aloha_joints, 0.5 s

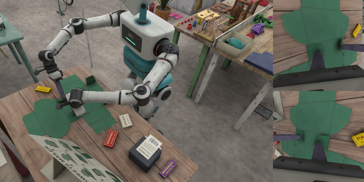R joints 88 17 -99 53 -65 69 -154, 596 -54 840, -2 40 -92, 6 -92 -40, 0. L joints 77 26 -81 64 -83 71 -142, 587 85 821, 3 -42 -91, 6 -90 42, 0. Torso joints 310. Base. Camera 735 824 1722, -44 -55 -71, -81 58 6
[1.339, 0.458, -1.414, 1.124, -1.443, 1.245, -2.479, 0.00, 1.536, 0.302, -1.728, 0.930, -1.128, 1.213, -2.679, 0.00, 0.310, 0.000, 0.000, 0.000]

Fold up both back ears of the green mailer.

[1.327, 0.444, -1.418, 1.102, -1.444, 1.237, -2.492, 0.00, 1.475, 0.270, -1.719, 0.876, -1.128, 1.177, -2.719, 0.00, 0.310, 0.000, 0.000, 0.000]
